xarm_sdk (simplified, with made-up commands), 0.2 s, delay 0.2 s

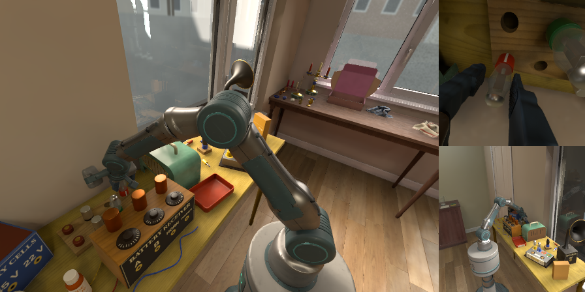R 732 -39 1030, 41 -20 -89, 43 90 -1, 47. Base. Camera 227 395 1645, 19 -81 -56, -95 -29 9
arm.set_servo_cartesian([731.5, -39.0, 1030.3, -179.6, 26.9, 154.9])
arm.set_gripper_position(440)
base.move(0.0, 0.0, 0.0)

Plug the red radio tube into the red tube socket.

arm.set_servo_cartesian([731.2, -39.5, 1031.3, -179.6, 26.9, 154.9])
arm.set_gripper_position(63)
base.move(-0.1, 0.0, 0.0)
